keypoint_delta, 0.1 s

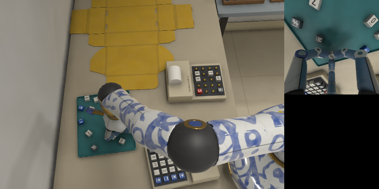R -113 949 374, 0 100 0, 68 0 73, 17, tips 0 -16 132, 13 7 132, -15 9 133. Base. Camera 974, -4 88 48, 100 4 0

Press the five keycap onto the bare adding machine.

R520467512509501512490500489t500503499i498499499m504498497 B500500500
